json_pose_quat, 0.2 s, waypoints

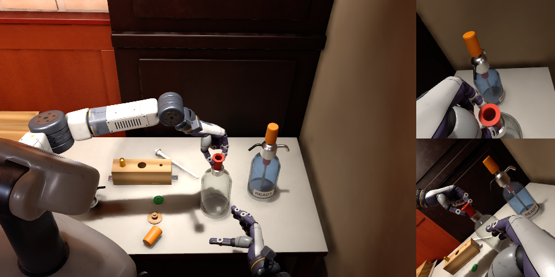R 450 -167 950, 9 98 -17, 100 -9 0, 96, tips 15 -12 123, 21 106 124, 4 106 125, -13 107 122, -28 104 102. L 628 -59 990, -17 -30 -94, -85 53 -2, 12, tips 16 -28 124, 16 -64 126, 6 -45 63, -10 -43 56, -22 -41 51. Base. Camera -170 -382 1884, 66 30 -69, 44 -90 4
{"right": {"position": [0.450, -0.167, 0.950], "rotation": [0.435, -0.565, -0.516, -0.475], "gripper": 0.096, "thumb": [0.015, -0.012, 0.123], "index": [0.021, 0.106, 0.124], "middle": [0.004, 0.106, 0.125], "ring": [-0.013, 0.107, 0.122], "little": [-0.028, 0.104, 0.102]}, "left": {"position": [0.628, -0.059, 0.990], "rotation": [0.149, 0.476, -0.862, 0.091], "gripper": 0.012, "thumb": [0.016, -0.028, 0.124], "index": [0.016, -0.064, 0.126], "middle": [0.006, -0.045, 0.063], "ring": [-0.010, -0.043, 0.056], "little": [-0.022, -0.041, 0.051]}, "base": [0.000, 0.000, 0.000]}

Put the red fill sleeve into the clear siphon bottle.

{"right": {"position": [0.450, -0.168, 0.951], "rotation": [0.432, -0.567, -0.519, -0.472]}, "left": {"position": [0.628, -0.059, 0.977], "gripper": 0.000, "thumb": [0.016, -0.043, 0.120], "index": [0.018, -0.049, 0.121], "ring": [-0.010, -0.042, 0.056], "little": [-0.021, -0.041, 0.052]}}
